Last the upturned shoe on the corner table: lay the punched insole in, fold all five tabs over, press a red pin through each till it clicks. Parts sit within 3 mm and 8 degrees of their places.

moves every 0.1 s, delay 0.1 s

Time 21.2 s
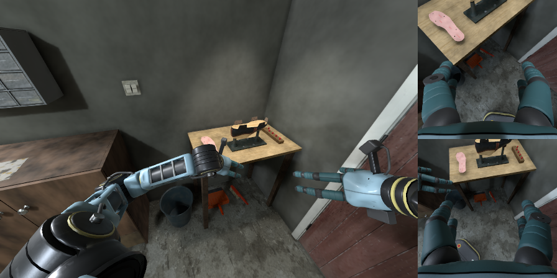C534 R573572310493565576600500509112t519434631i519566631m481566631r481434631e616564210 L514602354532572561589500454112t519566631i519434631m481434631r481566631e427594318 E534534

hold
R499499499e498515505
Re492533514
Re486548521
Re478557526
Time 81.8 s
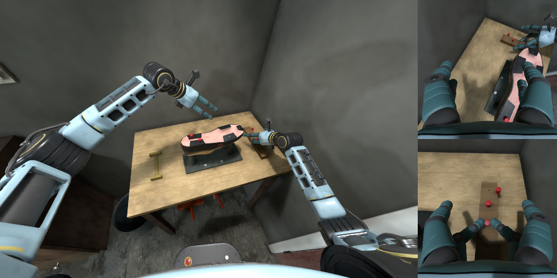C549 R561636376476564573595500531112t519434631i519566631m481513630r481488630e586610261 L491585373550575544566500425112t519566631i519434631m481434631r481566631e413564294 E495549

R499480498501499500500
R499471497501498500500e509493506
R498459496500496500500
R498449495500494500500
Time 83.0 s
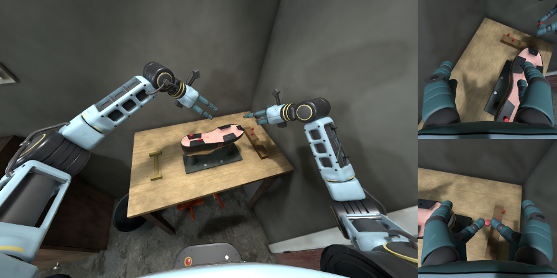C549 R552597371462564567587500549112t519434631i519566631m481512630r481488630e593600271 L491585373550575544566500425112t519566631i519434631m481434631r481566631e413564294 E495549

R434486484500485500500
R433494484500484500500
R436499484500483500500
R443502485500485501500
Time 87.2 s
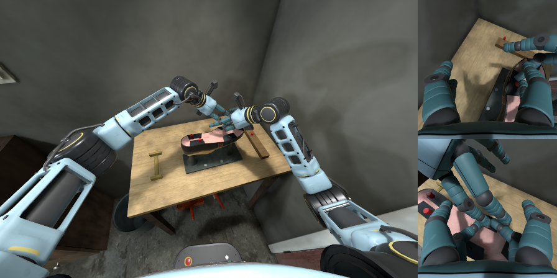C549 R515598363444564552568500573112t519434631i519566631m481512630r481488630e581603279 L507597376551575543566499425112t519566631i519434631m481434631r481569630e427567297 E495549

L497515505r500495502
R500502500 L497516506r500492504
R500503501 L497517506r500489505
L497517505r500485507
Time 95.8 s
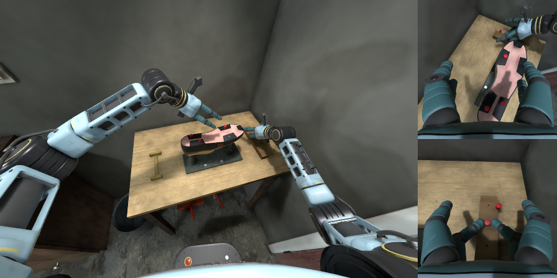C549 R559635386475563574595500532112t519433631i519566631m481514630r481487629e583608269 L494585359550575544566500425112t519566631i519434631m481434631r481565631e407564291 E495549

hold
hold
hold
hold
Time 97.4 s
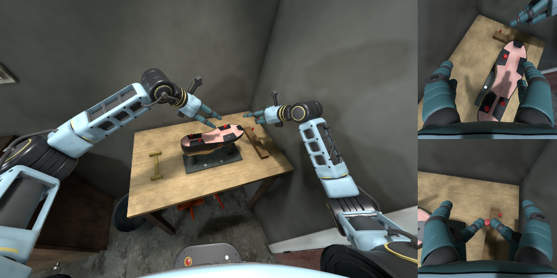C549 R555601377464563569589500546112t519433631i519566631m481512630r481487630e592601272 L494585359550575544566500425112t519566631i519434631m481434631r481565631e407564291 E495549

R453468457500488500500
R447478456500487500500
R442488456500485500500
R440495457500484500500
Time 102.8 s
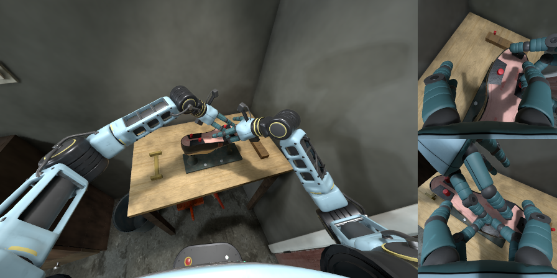C549 R518599350443563552568500574112t519433631i519566631m481513630r481488630e587606270 L509599365554574540565493425112t519566631i519434631m481434631r481572628e420570296 E495549

L497518505r500457509
Lr500456509
Lr500455509
Lr500453509
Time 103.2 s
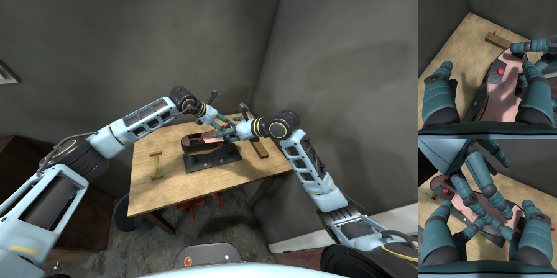C549 R518599350443563552568500574112t519433631i519566631m481514630r481489630e587606270 L509600366555574540565492425112t519566631i519434631m481434631r481572628e421570296 E495549

Lr500452509
Lr500451509
Rm500503501r500497499 Lr500451508
Lr500451508
hold
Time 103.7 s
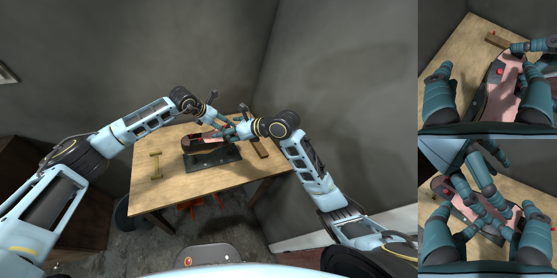C549 R518599350443563552568500574112t519433631i519566631m481516631r481488629e587606270 L509600366555574539565492425112t519566631i519434631m481434631r481571629e421571297 E495549

Rr500495501 Lr500451507
Rr500497502 Lr500451507
Rr500498501
Rr500499501 Lr500451507
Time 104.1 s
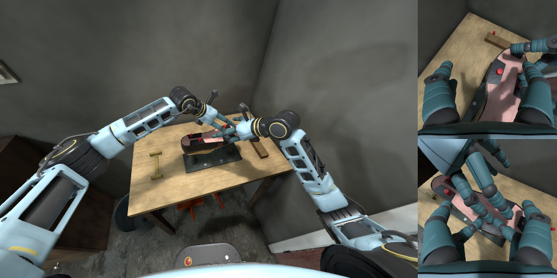C549 R518599350443563552568500574112t519433631i519566631m481517632r481483630e587606271 L509600366555574540565492425112t519566631i519434631m481434631r481570629e421571297 E495549

hold
Lr500450506
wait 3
Lr500451506
R499502505
R499503506
R498503506
R498503505
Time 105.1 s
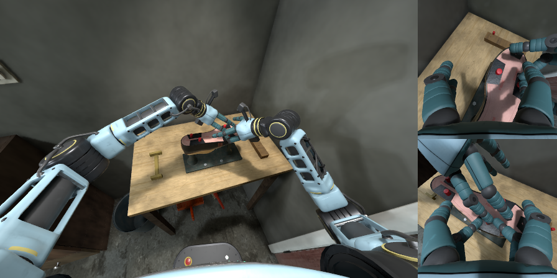C548 R518599350443563553568500574112t519433631i519566631m481517632r481483631e587606271 L509600366555574540565492425112t519566631i519434631m481434631r481569630e420571297 E495549

hold
hold
R502499501 L496513505
R506496498 L498508502
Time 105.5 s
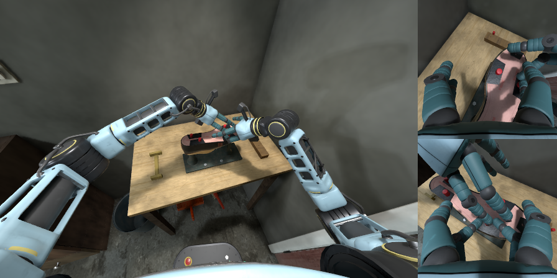C548 R517599351443563553568500574112t519433631i519566631m481517631r481483631e587606271 L509600366555574540565492425112t519566631i519434631m481434631r481569630e421571297 E495549

R512491498500501500500 L499500499
R517486501500503500500 L499491496
R524483511500506500500 L497483496
R530481522500509500500 L494476499r500458504
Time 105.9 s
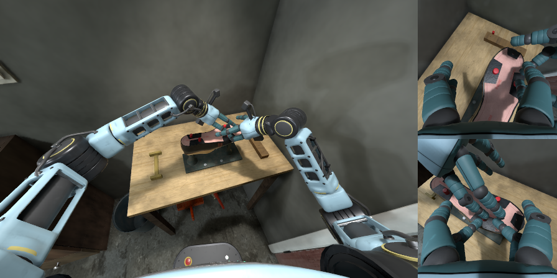C549 R521596350444563553569500573112t519433631i519566631m481517631r481483631e588605270 L510597363553575541566495425112t519566631i519434631m481434631r481560633e420569296 E495549

R537484534500512500500 L490472506503499504500r500465502
R542487542501515500500 L490471510r500515499
R548492545501515500500 L492474517500500502500r500535496
R550498548501515500500 L493480521500500502500r500537495
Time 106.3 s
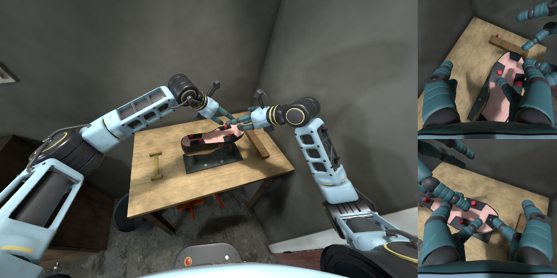C549 R533591359450563560577500564112t519433631i519566631m481517631r481483631e591602271 L508590364550575543566499425112t519566631i519434631m481434631r481535637e420565296 E495549

R552507549501513500500 L495487520r500524494
R552513550501512500500 L495492515500501501500t498503499
R548522546501510500500 L496495509
R543529543501510500500 L497497504
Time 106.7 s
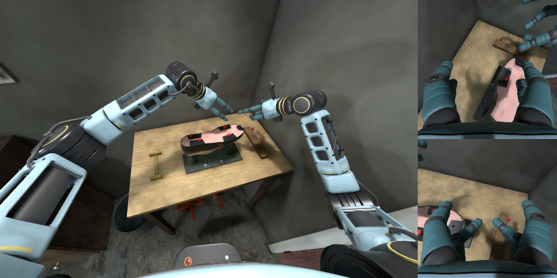C549 R549593375458563566585500553112t518433631i519566631m481517631r481483631e591599275 L506585371549576543566500425112t519566631i519434631m481434631r481565632e423561297 E495549

R535538539501510500500
R525548535501510500500 L499499500
R514557530501510499500
R506563526501511499500
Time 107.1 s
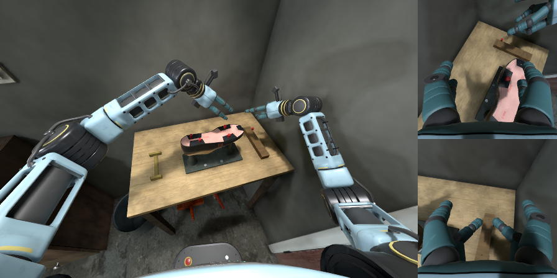C549 R560605387465562570590501545112t519433631i519566631m481517631r481483631e590598278 L506585372549576543566500425112t519567631i519434631m481434631r481566631e424561297 E495549

R500563522501510499500
R498558519501509499500
R497545513501507499500
R497532509500505499500
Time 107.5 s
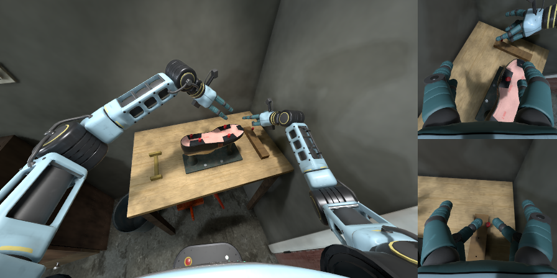C549 R562624395472562574594500535112t519433631i519566631m481517631r481483631e584601278 L506585372549576543566500425112t519567631i519434631m481434631r481566631e424561297 E495549

R498519504
R499510502500502500500
hold
R499501499
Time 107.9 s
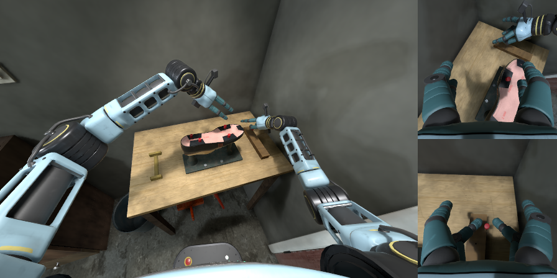C549 R562630397475562574595500532112t519433631i519566631m481517631r481483631e580602279 L506585372549576543566500425112t519567631i519434631m481434631r481566631e424561297 E495549

hold
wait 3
R499498498
R499497496e504499499
R500497495 L498499498
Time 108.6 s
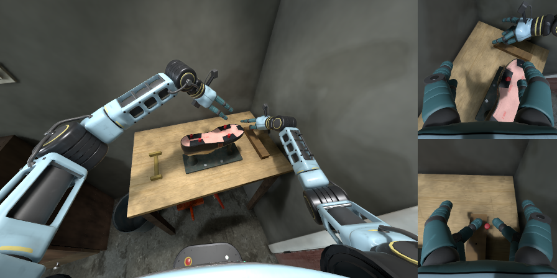C549 R561630397475562575595500532112t519433631i519566631m481517631r481483631e580603279 L506585372549576543566500425112t519567631i519434631m481434631r481566631e424561297 E495549

hold
hold
hold
R499499498
hold
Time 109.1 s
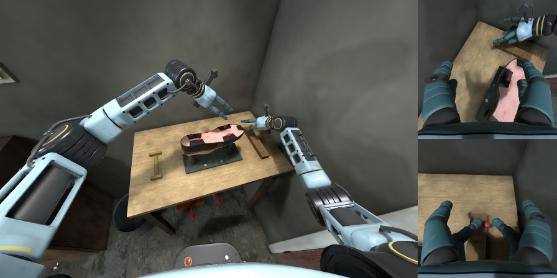C549 R562630396475562575595500532112t519433631i519566631m481517631r481483631e582602278 L506585371549576543566500425112t519567631i519434631m481434631r481566631e424561297 E495549

hold
R499503499
R499507499
R499511499
R499513498
R499512498
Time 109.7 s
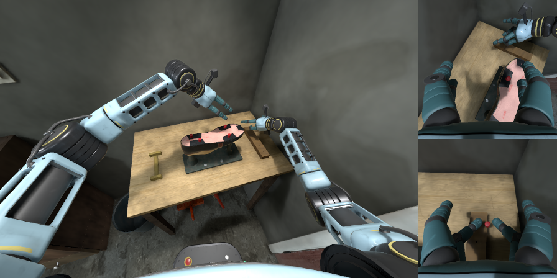C549 R562631396475562575595500532112t519433631i519566631m481517631r481483631e581603278 L506585372549576543566500425112t519567631i519434631m481434631r481566631e424561297 E495549

R499509498
hold
hold
hold
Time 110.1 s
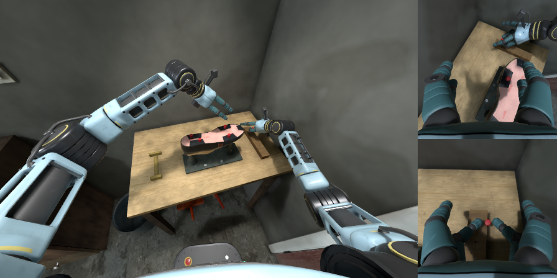C549 R561635396475562575595500532112t519433631i519566631m481517631r481483631e581603278 L506585371549576543566500425112t519567631i519434631m481434631r481566631e424561297 E495549

hold
Rm500497501r500503501
Rm500493498r500506499
Rr500506498
Rm500493498r500507498
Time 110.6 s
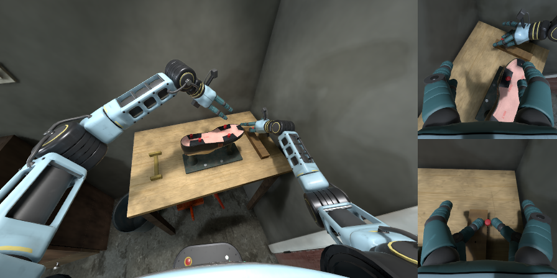C549 R561635396475562575595500532112t519433631i519566631m481514631r481486631e581603278 L506585371549576543566500425112t519567631i519434631m481434631r481566631e424561297 E495549

Rm500494498r500506498
Rm500494498r500506498
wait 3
R499495499
R499489499
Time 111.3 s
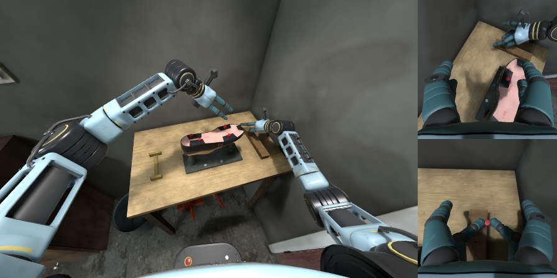C549 R561635396475562575595500532112t519433631i519566631m481512631r481488630e581603278 L506585371549576543566500425112t519567631i519434631m481434631r481566631e424561297 E495549

R500480497
R500472495500499499500
R500462491500497500500
R499453487500495500500
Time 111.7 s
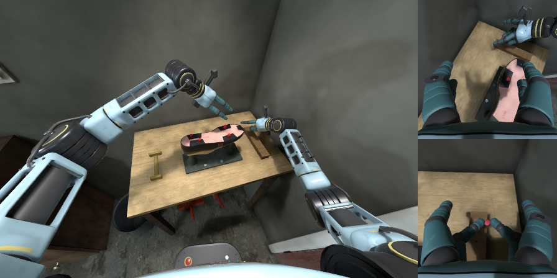C549 R562631395475562575595500532112t519433631i519566631m481512631r481488630e582603278 L506585371549576543566500425112t519567631i519434631m481434631r481566631e424561297 E495549

R500445482501493500500
R499439478500491500500
R496438475500491500500
R490440472500490500500
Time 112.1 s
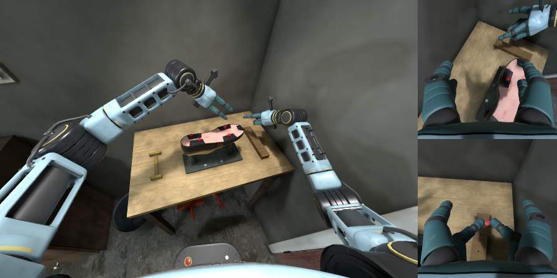C549 R562615391471562573593500537112t519433631i519566631m481512631r481488630e586601277 L506585371549576543566500425112t519567631i519434631m481434631r481566631e423561297 E495549

R480447470500491500500e513490500
R469454468500491500500
R459463465500492500500
R451471463500491500500
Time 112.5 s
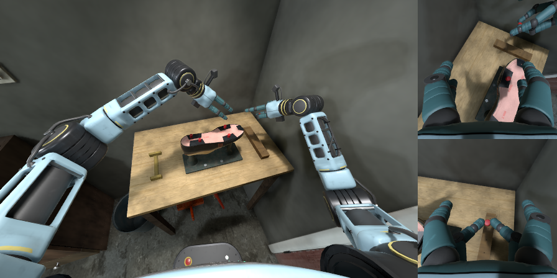C549 R557599382464562570589499546112t519433631i519566631m481512631r481488630e591598276 L505585372549576543566500425112t519567631i519434631m481434631r481566631e423561297 E495549

R449480462500489500500
R450487461500486500500
R455494463500483501500
R461499466499482501500
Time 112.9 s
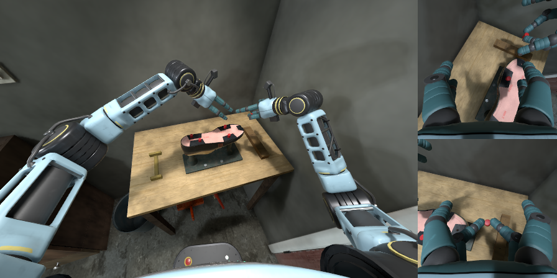C549 R542591371458562566584499555112t519433631i519566631m481512631r481488630e590599276 L506585372549576543566500425112t519567631i519434631m481434631r481566631e424561297 E495549

R471502473499485500500
R479502481499489500500
R487502488500493500500
hold
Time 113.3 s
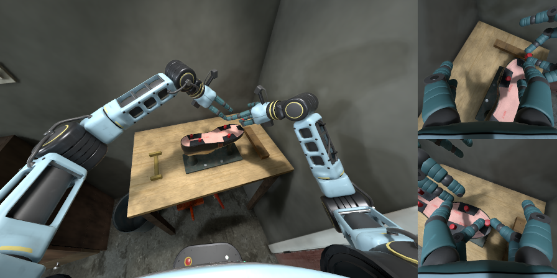C549 R532591363447562558574499567112t519434631i519566631m481512631r481488630e590601274 L505585372549576543566500425112t519567631i519434631m481434631r481566631e424561297 E495549

hold
hold
hold
R499502499 L508501499
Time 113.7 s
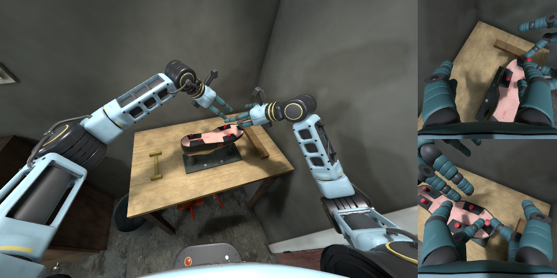C549 R530592361445562557572500570112t519434631i519566631m481512631r481488630e590601274 L506585372549576543566500425112t519567631i519434631m481434631r481566631e424561297 E495549

R499505499 L517502500
R499508499 L527504500
R499509499 L533504501500500501500
R499508499 L534505501
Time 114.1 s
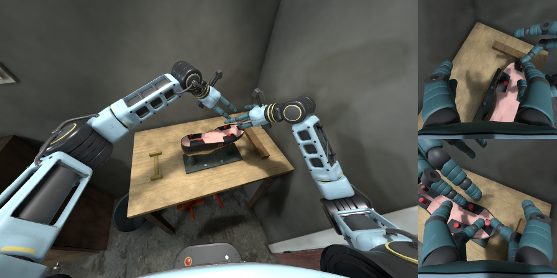C549 R530593361445562557572500570112t519434631i519566631m481512631r481488630e590601273 L511586372549576543566500425112t519567631i519434631m481434631r481566631e427561298 E495549

R499507499 L530507501
R499506499 L523509501500500500500
L515511501
R498502498 L509513502
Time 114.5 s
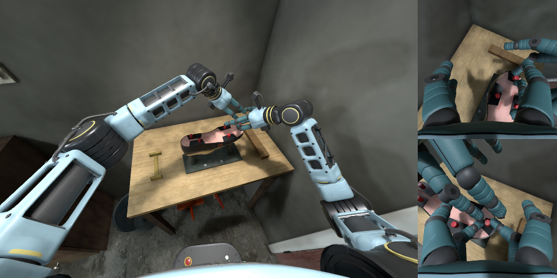C549 R530596361445562557572500570112t519434631i519566631m481512631r481488630e589602272 L520588373548577542566500425112t519567631i519434631m481434631r481566631e436560299 E495549

L505513502
L503511502
R499500499 L502508501
hold
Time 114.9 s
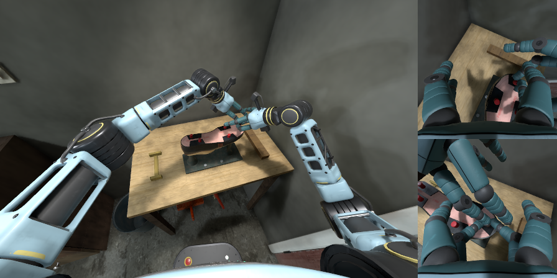C549 R530596361445562557572500570112t519434631i519566631m481512631r481488630e589603272 L522592374548577542566500425112t519567631i519434631m481434631r481566631e439561299 E495549

hold
L499500499
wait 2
R499501499 L499502499
R499502499 L499505498
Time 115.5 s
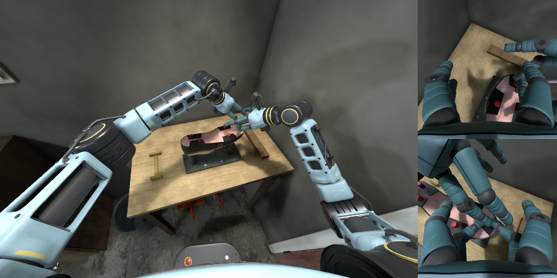C549 R530596361445562557572500570112t519434631i519566631m481512631r481488630e589602272 L522593374548577542566500425112t519567631i519434631m481434631r481566631e440561299 E495549

R499503499 L499507498
R499504499 L499507499
L498508500
R499504500 L498510501
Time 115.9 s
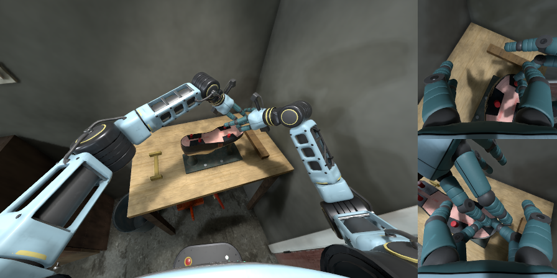C549 R530597361445562557572500570112t519434631i519566631m481512630r481488630e589603272 L522595374548577542566500425112t519567631i519434631m481434631r481566631e440562299 E495549

L497512503
R499502500 L497512504r500498501
L496513504
R499502500 L496515505r500495502
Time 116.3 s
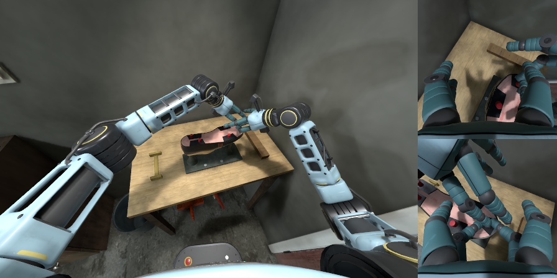C549 R530598361445562556572500570112t519434631i519566631m481512630r481488630e589603272 L522597375549577542566498425112t519567631i519434631m481434631r481570629e440563299 E495549

L497517505r500492504
R499502501 L497518506r500489505
R499502501 L497517505r500485506
L497516505r500481508
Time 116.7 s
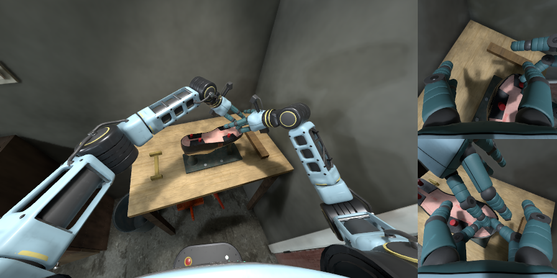C549 R530599362445562557572499570112t519434631i519566631m481512630r481487630e589603272 L521599377550576540566496425112t519567631i519434631m481434631r481577626e441564300 E495549

L498515504r500477510
Lr500474511
Lr500471511
Lr500468512
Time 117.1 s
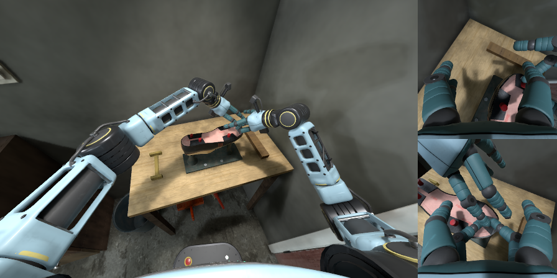C549 R530599362445562557572499570112t519434631i519566631m481512630r481487630e589603272 L521600378552576539566493425112t519567631i519434631m481434631r481579624e442565300 E495549

Lr500465512
Lr500463512
Lr500461512
L498515505r500459512
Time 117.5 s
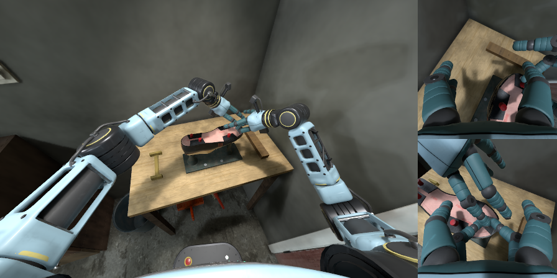C549 R530599362445562557572499570112t519434631i519566631m481512630r481487630e589603272 L521599377552576538566493425112t519567631i519434631m481434631r481577625e442565300 E495549

L498517506r500457512
L497518507r500455512
L498517506r500456510
L497517505r500455510
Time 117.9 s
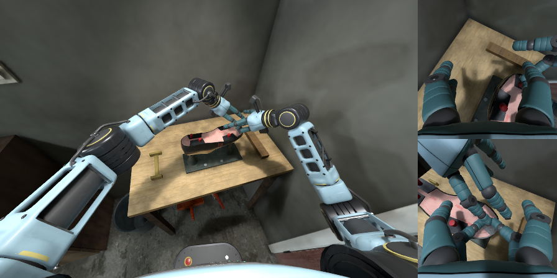C549 R530599362445562557572499570112t519434631i519566631m481513631r481488630e589603272 L521600378552576538566492425112t519567631i519434631m481434631r481573628e442565300 E495549

Lr500453510
L497517506r500452509
Lr500451509
hold
Lr500451508
Rm500504500r500495501 Lr500450508
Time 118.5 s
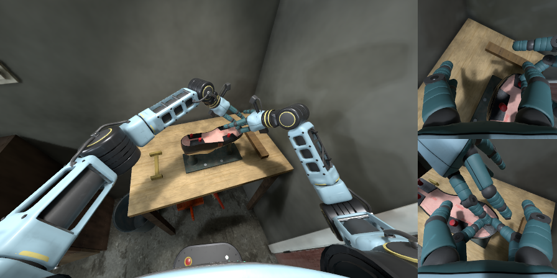C549 R530599362445562557572499570112t519434631i519566631m481514631r481488630e589604273 L521600378553576537565491425112t519567631i519434631m481434631r481572629e442565300 E495549

Rm500503499
Rm500503500 Lr500450508
Lr500450507
Lr500450507
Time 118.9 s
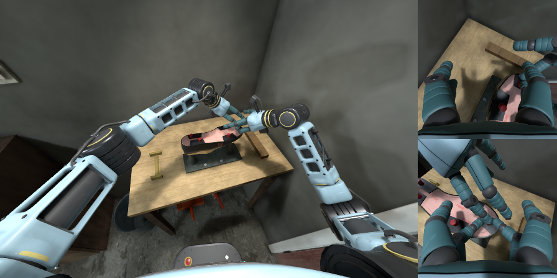C549 R530599362445561557572499570112t519434631i519566631m481517631r481485631e589604273 L521600378553576537566491425112t519567631i519434631m481434631r481571629e442565300 E495549

Rm500499500 Lr500450507
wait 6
R499503505
R499504506
R499504507
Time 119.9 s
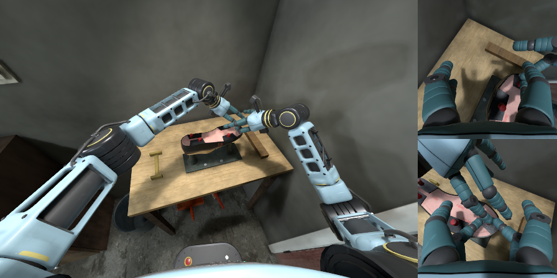C549 R530599362445562557572499570112t519434631i519566631m481517631r481484631e589604273 L521600378553576538566491425112t519567631i519434631m481434631r481570629e442565300 E495549

hold
hold
hold
R500502502 L496517507
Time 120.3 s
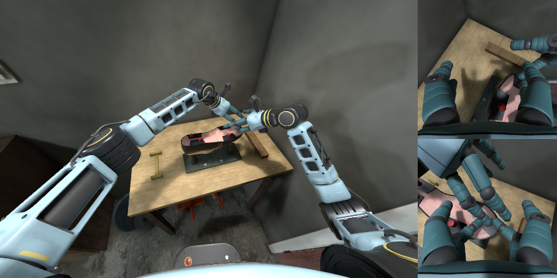C549 R530599363445562557572499570112t519434631i519566631m481517631r481484631e589603273 L521600378553576538566491425112t519567631i519434631m481434631r481570629e442565300 E495549

R502501500 L497512505
R504499498 L498506502
R508494496 L499497498e494501500
R512488494 L499488495
R518483496500502500500 L492480491507500505500
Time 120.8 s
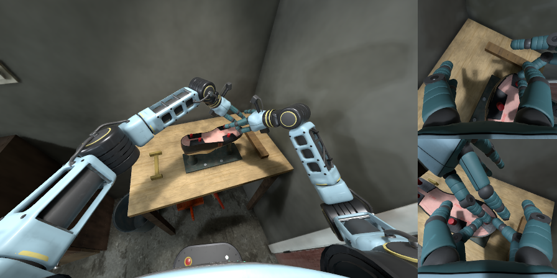C549 R531599362445562557572499570112t519434631i519566631m481517631r481484631e589603272 L522599376552577538566493425112t519567631i519434631m481434631r481565632e441565300 E495549

R525481499500505501500 L482474488507500503500
R530482503501507501500 L467474482506500500500r500467501
R532485504501509501500 L458477473505500497500r500519498
R529489504501508501500 L449483468505500496500r500537496
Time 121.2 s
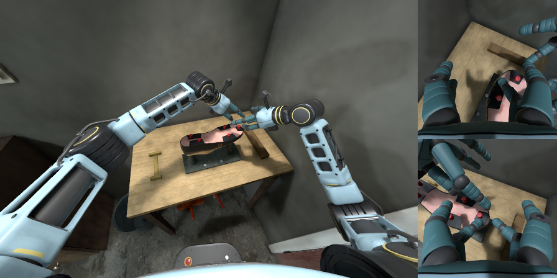C549 R538593360447561559574500567112t519434631i519566631m481517631r481484631e593601269 L518592372549576543566499425112t519567631i519434631m481434631r481526637e433564298 E495549

R523493504501506501500 L443489466505500495500r500537495
L439492466505501495500
R506499502 L437494466505501494500r500511496
R502499500 L436494466505501494500
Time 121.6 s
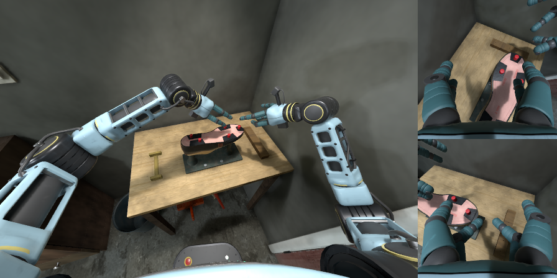C549 R546591362450560563579501562112t519434631i519566631m481517631r481484631e595601268 L502588363553571547566500425112t519567631i519434631m481434631r481561633e413567293 E495549

L437494466505500494500
L441495468505500495500
L448495471504500495500
L460496477
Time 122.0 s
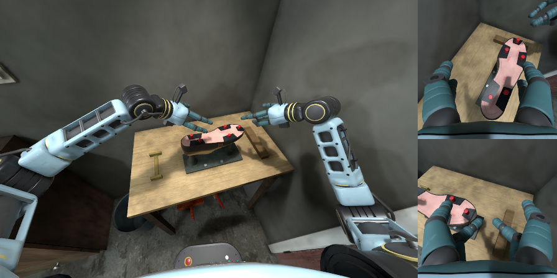C549 R547590362451560563579500561112t519434631i519566631m481517631r481484631e596600268 L483586353557564551566500425112t519567631i519434631m481434631r481566631e393569280 E495549

L472498484502500497500
L483499490
hold
hold
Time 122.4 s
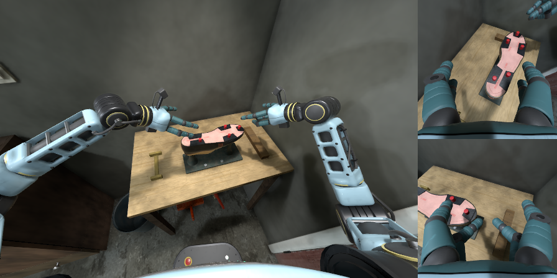C549 R547590363451560563579500561112t519434631i519566631m481517631r481484631e596600268 L473585348559561553567500425112t519567631i519434631m481434631r481566631e384569269 E495549

hold
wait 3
R500499498
R500498496
R500498495
